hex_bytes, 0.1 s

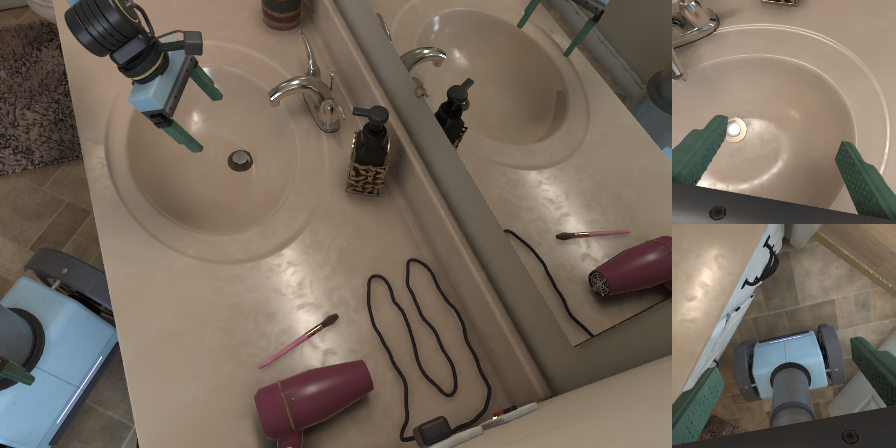R -338 602 58, 0 100 0, -40 0 -92, 110. L -169 650 534, 48 88 -2, -21 9 -97, 94. Camera 813, 6 88 47, 100 -7 0

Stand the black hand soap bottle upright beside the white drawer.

8007FF8008008008000008E87C38A88278CC7B82FB
